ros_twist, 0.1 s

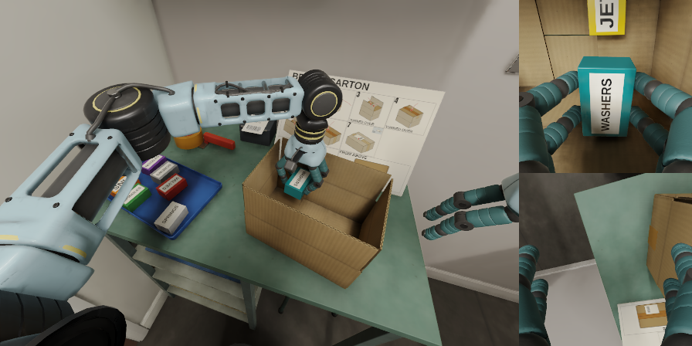R 353 -230 239, 0 0 -100, 23 97 0, 112, tips 18 -66 131, 19 66 131, -19 66 131, -19 -66 131. L 499 42 124, 0 1 -100, 24 97 1, 40, tips 18 29 131, 19 -28 131, -19 -28 131, -19 29 131. Base. Head 18 46. Camera 131 25 514, 66 22 -72, 31 -95 0

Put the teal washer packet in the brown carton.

right_twist: {linear: {x: 0.000, y: 0.000, z: 0.000}, angular: {x: 0.00, y: 0.00, z: 0.00}}
right_gripper: {position: 0.112}
right_thumb: {thumb_x: 0.000, thumb_y: 0.000, thumb_z: 0.000}
right_index: {index_x: 0.000, index_y: 0.000, index_z: 0.000}
right_middle: {middle_x: 0.000, middle_y: 0.000, middle_z: 0.000}
right_ring: {ring_x: 0.000, ring_y: 0.000, ring_z: 0.000}
left_twist: {linear: {x: -0.003, y: -0.002, z: -0.142}, angular: {x: 0.00, y: 0.00, z: 0.00}}
left_gripper: {position: 0.025}
left_thumb: {thumb_x: 0.000, thumb_y: 0.000, thumb_z: 0.000}
left_index: {index_x: 0.000, index_y: 0.000, index_z: 0.000}
left_middle: {middle_x: 0.000, middle_y: 0.000, middle_z: 0.000}
left_ring: {ring_x: 0.000, ring_y: 0.000, ring_z: 0.000}
cmd_vel: {linear: {x: 0.000, y: 0.000}, angular: {z: 0.00}}
head: {pan: 0.00, tilt: 0.00}
